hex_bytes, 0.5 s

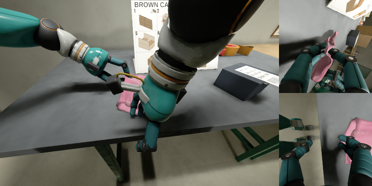R -2 218 130, -28 96 3, -10 -6 99, 70, tips 0 -44 145, 12 43 146, -12 43 146. L -47 196 308, 78 62 9, 62 -78 6, 0, tips 0 11 144, 12 -2 147, -12 -1 145. Base. Head -7 40. Camera 236, 0 65 76, 100 0 0

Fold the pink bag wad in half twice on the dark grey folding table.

7138147C8800800800718800800800800800800800800800800800800800800800FED800800800800800800800800800800800800800800
